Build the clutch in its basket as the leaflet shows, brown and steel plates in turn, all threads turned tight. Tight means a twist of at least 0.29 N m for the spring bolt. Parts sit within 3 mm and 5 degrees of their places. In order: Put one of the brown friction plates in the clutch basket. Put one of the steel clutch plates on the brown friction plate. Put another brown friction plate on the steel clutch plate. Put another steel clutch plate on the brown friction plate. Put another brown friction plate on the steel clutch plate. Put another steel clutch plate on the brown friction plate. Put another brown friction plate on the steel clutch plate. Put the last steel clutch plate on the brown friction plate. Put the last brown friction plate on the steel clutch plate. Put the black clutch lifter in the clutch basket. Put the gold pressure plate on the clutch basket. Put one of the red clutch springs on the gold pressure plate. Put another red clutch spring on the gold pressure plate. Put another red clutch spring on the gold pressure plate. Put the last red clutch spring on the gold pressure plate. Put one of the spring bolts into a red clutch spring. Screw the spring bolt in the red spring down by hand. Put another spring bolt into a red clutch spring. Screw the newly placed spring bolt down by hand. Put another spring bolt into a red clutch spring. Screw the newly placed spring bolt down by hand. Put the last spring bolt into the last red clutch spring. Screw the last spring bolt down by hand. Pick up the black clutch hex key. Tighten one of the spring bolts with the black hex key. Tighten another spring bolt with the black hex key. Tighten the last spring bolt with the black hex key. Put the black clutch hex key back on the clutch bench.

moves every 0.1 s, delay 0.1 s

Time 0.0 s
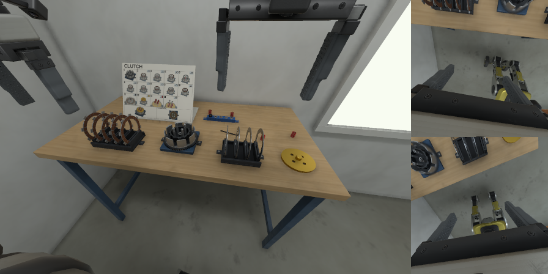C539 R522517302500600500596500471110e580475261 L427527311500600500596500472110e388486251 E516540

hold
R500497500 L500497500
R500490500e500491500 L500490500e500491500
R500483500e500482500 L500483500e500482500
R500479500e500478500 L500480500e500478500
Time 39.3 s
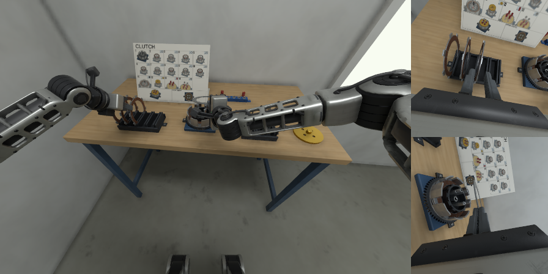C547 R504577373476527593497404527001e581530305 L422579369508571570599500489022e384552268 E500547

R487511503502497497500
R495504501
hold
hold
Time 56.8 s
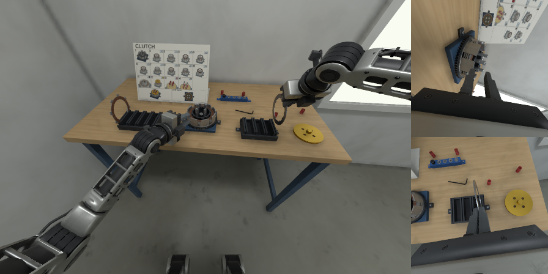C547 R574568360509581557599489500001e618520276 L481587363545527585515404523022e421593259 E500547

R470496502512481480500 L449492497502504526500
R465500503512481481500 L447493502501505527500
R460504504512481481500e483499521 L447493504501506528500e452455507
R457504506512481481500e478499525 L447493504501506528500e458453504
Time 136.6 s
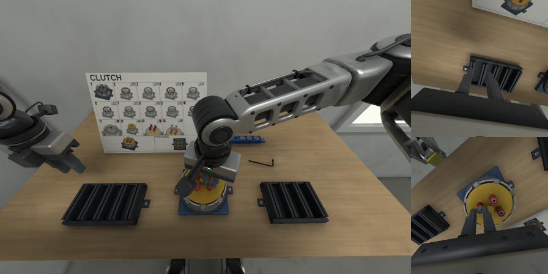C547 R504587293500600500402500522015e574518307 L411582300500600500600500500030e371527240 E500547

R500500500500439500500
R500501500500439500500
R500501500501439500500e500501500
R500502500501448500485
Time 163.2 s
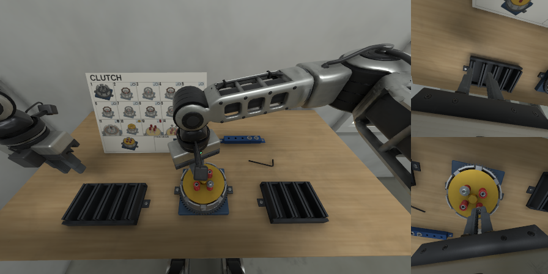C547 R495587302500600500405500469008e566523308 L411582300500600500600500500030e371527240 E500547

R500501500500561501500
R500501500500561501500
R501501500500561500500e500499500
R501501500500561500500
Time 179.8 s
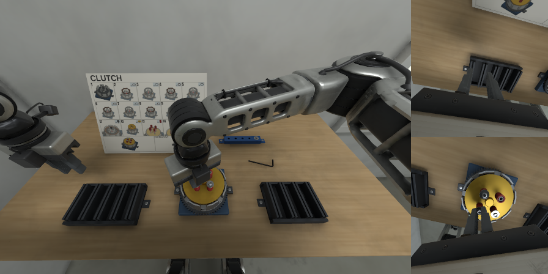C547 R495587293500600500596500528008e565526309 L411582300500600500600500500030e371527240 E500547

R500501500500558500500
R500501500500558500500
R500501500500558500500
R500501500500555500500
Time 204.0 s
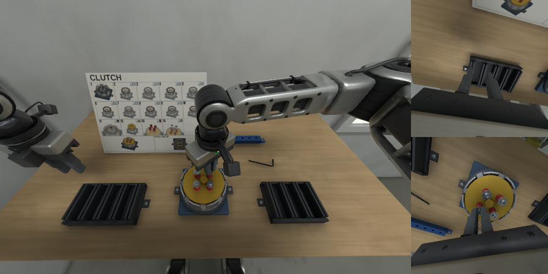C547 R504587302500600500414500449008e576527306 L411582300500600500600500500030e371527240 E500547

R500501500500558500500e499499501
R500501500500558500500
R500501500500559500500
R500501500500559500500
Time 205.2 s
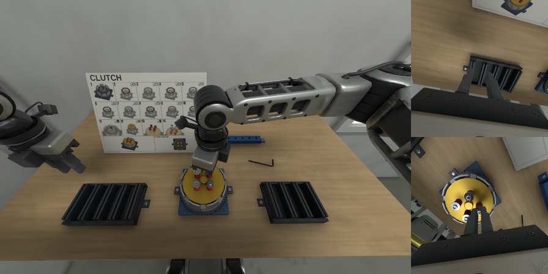C547 R504587302500600500555500584008e576529307 L411582300500600500600500500030e371527240 E500547

R500501500500559500500
R500501500500559501500
R500501500500559501500
R500501500500558500500e500501500
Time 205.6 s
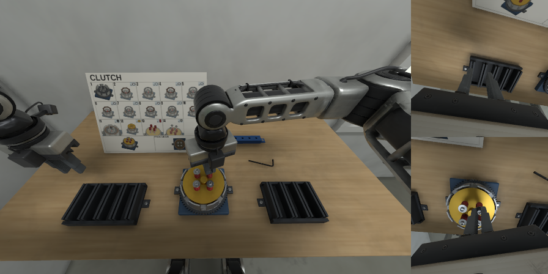C547 R504587302500600500599500512008e576531306 L411582300500600500600500500030e371527240 E500547

R500501500500558500500
R500501500500559500500
R500501500500559500500
R500501500500555500500
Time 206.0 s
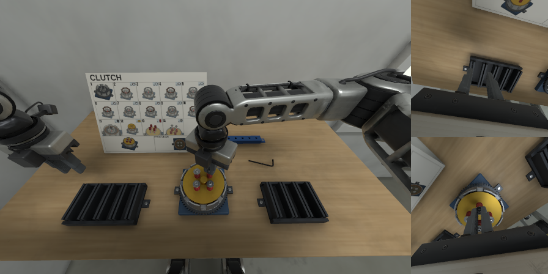C547 R504587302500600500574499433008e576532306 L411582300500600500600500500030e371527240 E500547

R500501500500535500500
hold
hold
hold
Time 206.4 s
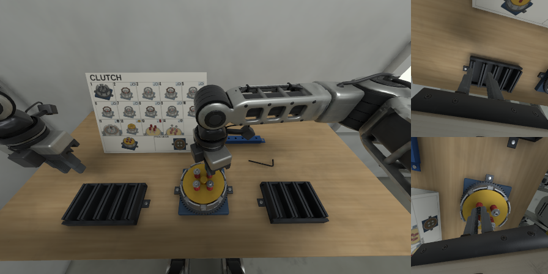C547 R504587302500600500540499408008e576533306 L411582300500600500600500500030e371527240 E500547

R500500500500475500510e500496500
R500499500500450500507
R500498500500439501500
R500498500500439500500
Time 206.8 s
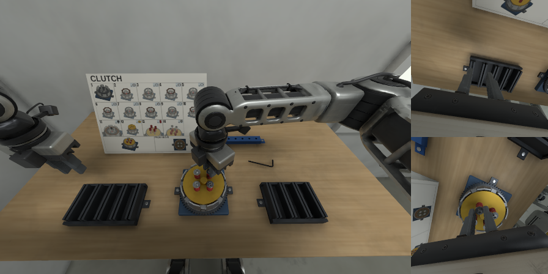C547 R504588302500600500577500436015e576532306 L411583300500600500600500500030e371527240 E500547

R500498500500439500500
R500499500500439500500e500494501
R500500500500439500500 Le500503500
R500500500500439500500
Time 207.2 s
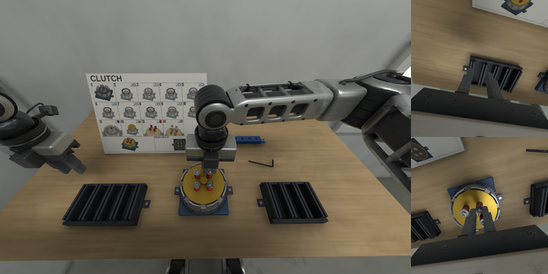C547 R504585302500600500598500520015e576528306 L411581300500600500600500500030e371527240 E500547

R500499500500439500500
R501502500500440499500
R500500500500440500500
R500500500500439500500
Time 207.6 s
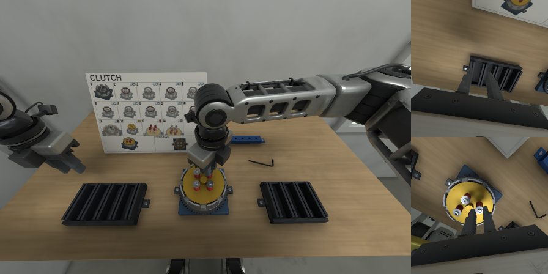C547 R504587302500600500546500589015e576529306 L411582300500600500600500500030e371527240 E500547

R500500500500439500500
R500500500500439500500
R500500500500439500500e500497500
R500500500501439500500
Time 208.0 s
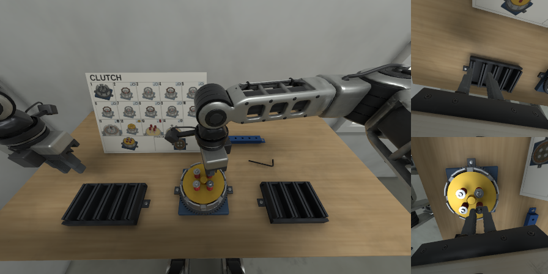C547 R504586302500600500459500591015e576529306 L411582300500600500600500500030e371527240 E500547

R500500500501439500500
R500500500500439500500
R500500500500439499500e499495501
R500500500500439499500
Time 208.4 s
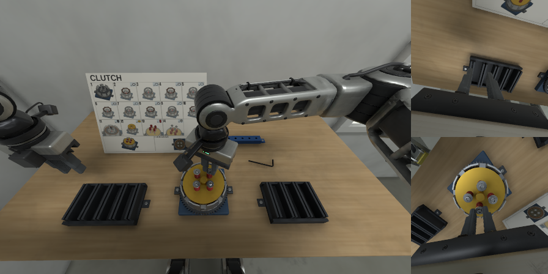C547 R504587302500600500403500525015e576528306 L411582300500600500600500500030e371527240 E500547

R500500500500439500500
R500501500500439500500
R500502500500439500500
R500502500500448500485
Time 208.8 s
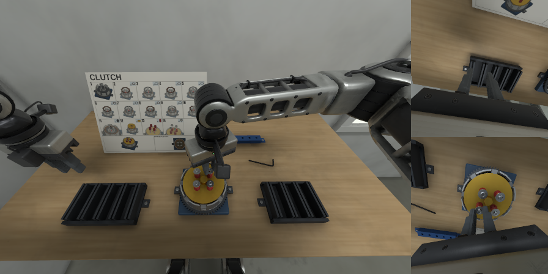C547 R504586302500600500414500449015e576527306 L411581300500600500600500500030e371527240 E500547

R500501500500489500500e500498500
R499500500500534500500
R500500500500556500500
R500501500500561501500
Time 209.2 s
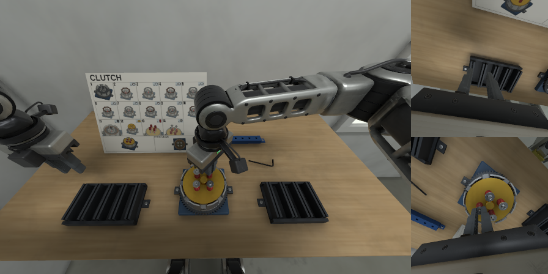C547 R504587302500600500418500442009e576528307 L411582300500600500600500500030e371527240 E500547

R500501500500561501500e500499500
R500501500500561500500
R500501500500561500500
R500501500500561500500
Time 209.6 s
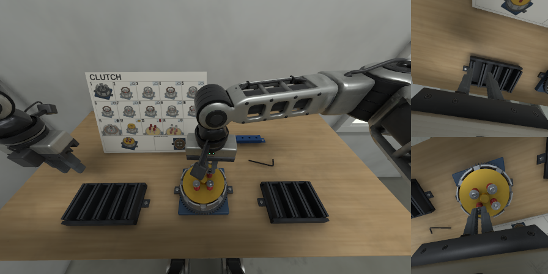C547 R504587302500600500404500528009e576527307 L411581300500600500600500500030e371527240 E500547

R500501500500561500500
R500501500500561500500
R500501500500561500500e501502500
R500501500500561501500
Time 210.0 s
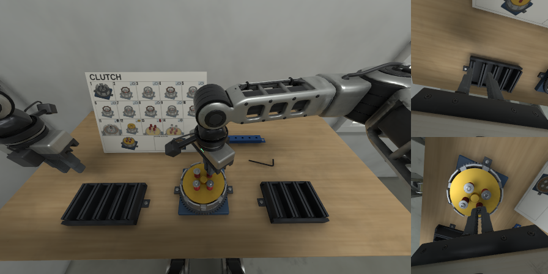C547 R504587302501600500462500592009e576529307 L411581300500600500600500500030e371527240 E500547

R500501500500561501500
R500501500500561500500e501502500
R500501500500561500500
R500501500500561500500
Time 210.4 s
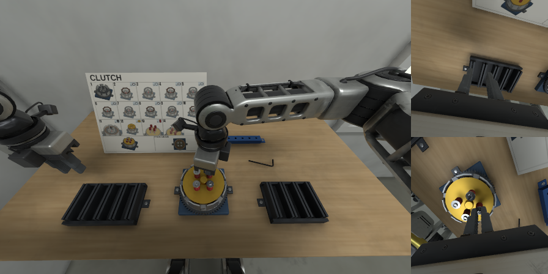C547 R504587302500600500538500593009e576530306 L411582300500600500600500500030e371527240 E500547

R500501500500561500500e501502500
R500501499500561501500
R500501499500561501500
R500501499500561501500
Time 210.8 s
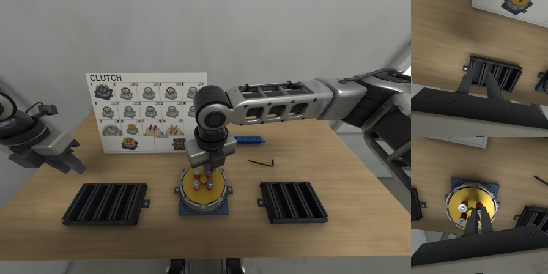C547 R504587302500600500596500528009e576531306 L411582300500600500600500500030e371527240 E500547

R500501499499561501500e500503499
R500501499499561501500 Le500501500
R500501499500561500500e500503500
R500501500500556500500
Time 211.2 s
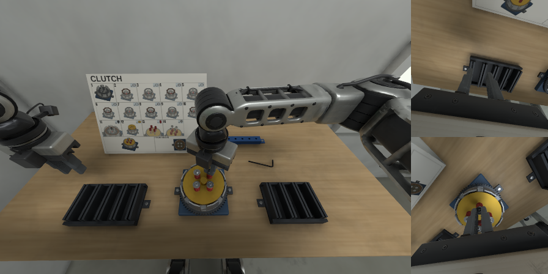C547 R504587302500600500575500434009e576533306 L411582300500600500600500500030e371527240 E500547

R500501500500535500500
R499501500500514500500
hold
hold
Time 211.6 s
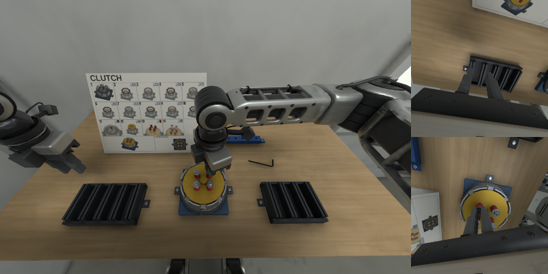C547 R504588302500600500540500408009e576534306 L411582300500600500600500500030e371527240 E500547

R499500499500474501510
R499499499500449501506e501495500
R500498500500440500500
R500498501500440499500
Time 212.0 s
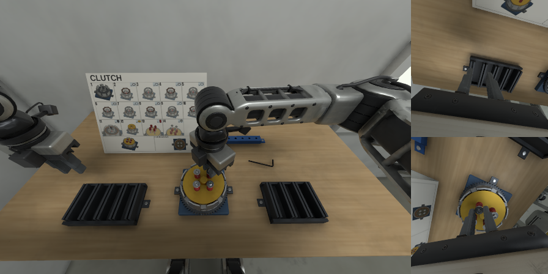C547 R504588302499600500570500428015e576533306 L411582300500600500600500500030e371527240 E500547

R500499500500439499500
R500500500500439500500
R500500500500439500500e500496500
R501500500500439500500 Le500501500
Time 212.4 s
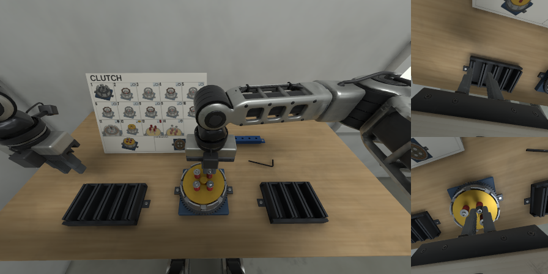C547 R504587302500600500598500520015e576532306 L411582300500600500600500500030e371527240 E500547

R500500501500439500500
R500500500500439499500
R500499500500439499500e498494501
R500500500500439500500
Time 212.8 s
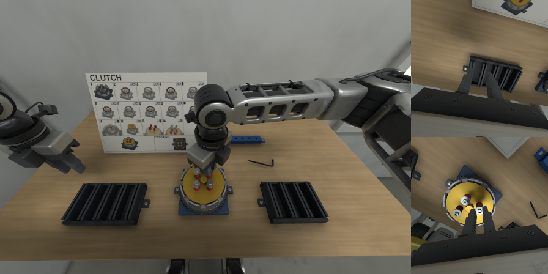C547 R504587302501600500545500589015e576530306 L411582300500600500600500500030e371527240 E500547

R500500500500439500500
R500500500500439500500
R500500500500439500500e500496500
R500500500500439500500
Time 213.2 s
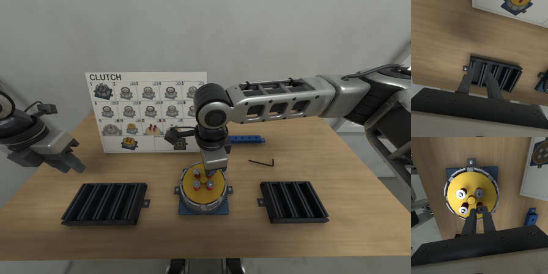C547 R504586302500600500469500595015e576529306 L411581300500600500600500500030e371527240 E500547

R500500500500439500500
R500501500500439500500
R500500500500439500500
R500500500501439500500e500496500
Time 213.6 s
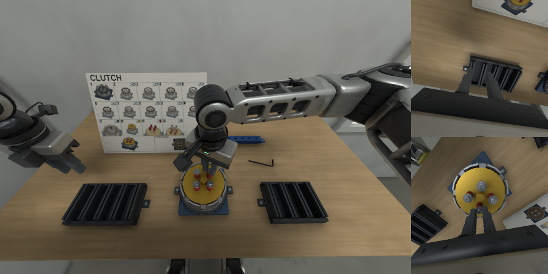C547 R504587302500600500403500524015e576529306 L411582300500600500600500500030e371527240 E500547

R500500500501439500500
R500501500500439500500
R500501500500439500500
R500502501500447500485
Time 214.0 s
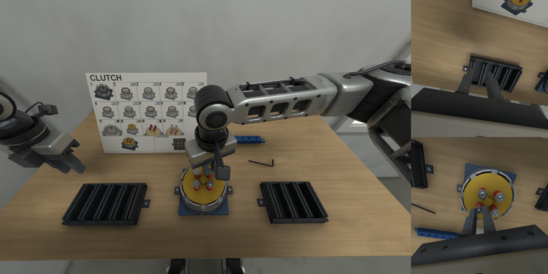C547 R504587302500600500420500439015e576528306 L411582300500600500600500500030e371527240 E500547

R500501500500489500500
R500501500500534500500e499497501
R500500500500556500500
R500500500500561500500
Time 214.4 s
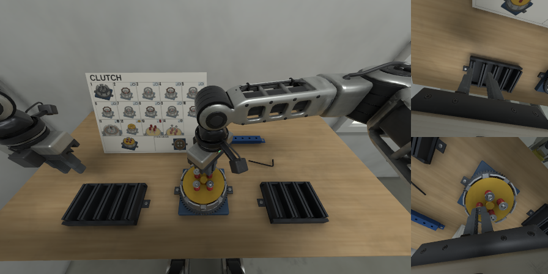C547 R504587302500600500419500441008e576527306 L411581300500600500600500500030e371527240 E500547

R500500499500561500500
R500500499500561500500
R500500499500561500500
R500500499500561501500
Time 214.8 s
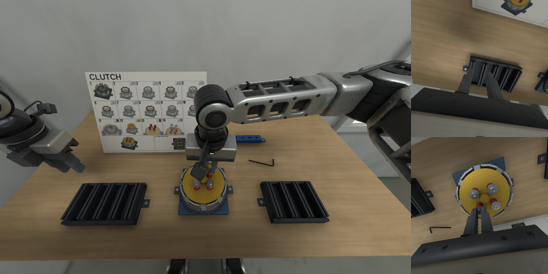C547 R504587302500600501404500527008e576528306 L411581300500600500600500500030e371527240 E500547

R500500499500561501500e500500500
R500500499500561500500 Le500498500
R499501499499561500500
R499501499500561501500
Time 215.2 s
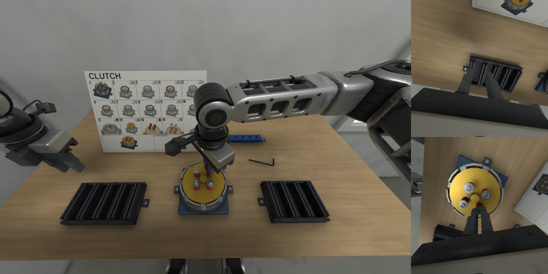C547 R504586302501600501451500587008e576528306 L411581300500600500600500500030e371527240 E500547

R499501500500561501500
R499501500499560501500
R499501500499561501500
R499501500500561500500
